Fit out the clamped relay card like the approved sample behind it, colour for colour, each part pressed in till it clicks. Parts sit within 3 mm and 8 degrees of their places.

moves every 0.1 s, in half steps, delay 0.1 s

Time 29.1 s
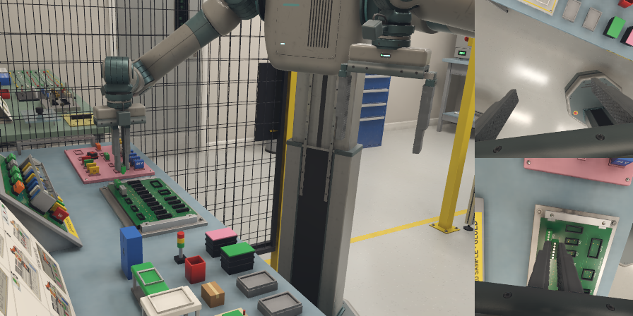C518 R425609545500600501587500549011e419559628 L566558451500600500414500551128e648504467

R543522396e533522393
R534536426
R517544460
R505536489
hold
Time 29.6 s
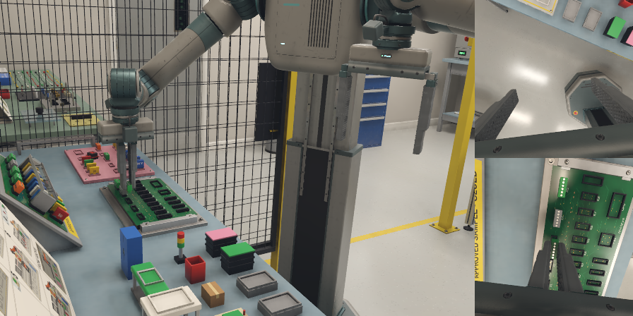C518 R433614525500600501587500549011e426564608 L566558451500600500414500551128e648504467

R499506504
hold
hold
hold
hold
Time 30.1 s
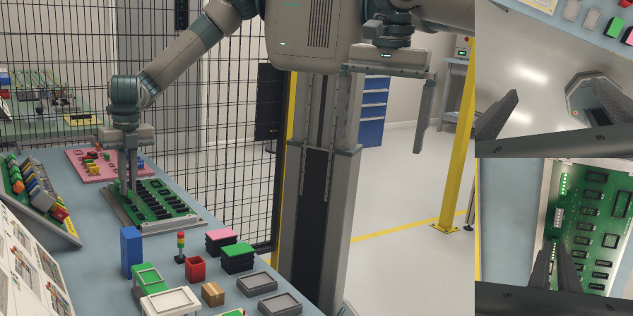C518 R433617525500600500587500549011e426565609 L566558451500600500414500551128e649504467

hold
R498498503
hold
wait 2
R500504500500502500500
R502510501
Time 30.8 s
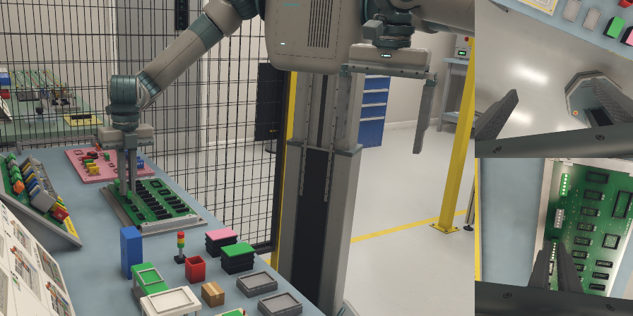C518 R433617525500600500587500549011e426565609 L566558451500600500414500551128e649504467

R502520501
R502524504
R501530508
R502540511
R500536510
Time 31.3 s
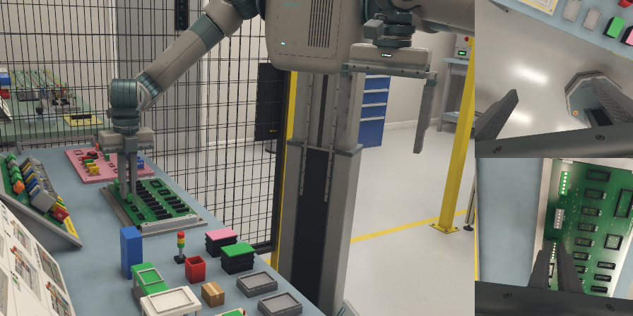C518 R433620525500600500588500548011e427566609 L566557451500600500414500551128e648504467

R500532510
R501516506
R499498502501500498500
R499494502
hold
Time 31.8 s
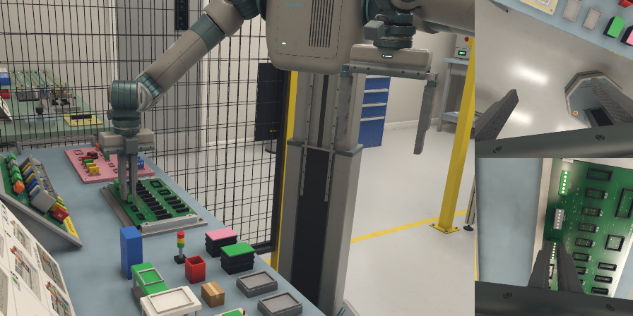C518 R433620525500600500588500548011e427566609 L566558451500600500414500551128e648504467

hold
hold
hold
R500498503
hold
hold
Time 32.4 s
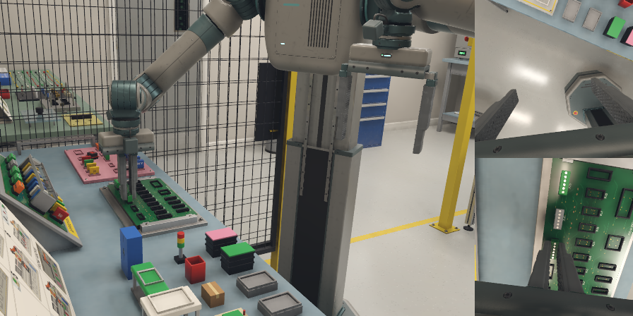C518 R433620525500600500588500548011e427566610 L566557451500600500414500551128e649504467

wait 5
R500498503500500500510
R500498503500500500508
hold
hold
hold
R497482508
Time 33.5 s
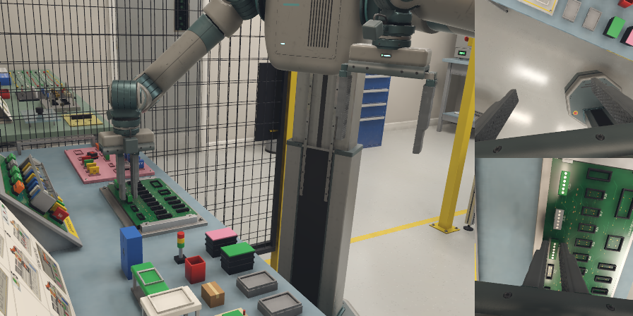C518 R433620525500600500588500548019e428566609 L566558451500600500414500551128e649504467

R492456519
R479444546
R465454583
R454474612
R449488626501500498503
